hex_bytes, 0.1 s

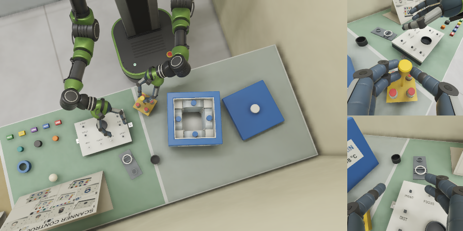R -250 1200 123, 50 58 -65, -79 0 -61, 69, tips 0 -44 146, 12 43 147, -12 42 147. L -131 1198 265, -49 57 -66, -80 0 60, 14, tips 0 16 144, 12 -18 147, -12 -13 146. Base. Camera 1350, 1 99 15, 100 -1 0

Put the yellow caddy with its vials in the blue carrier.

8008008008008008007328008008008008008008008008008067F97FC800800800FFF800800800800800800800800800800800800
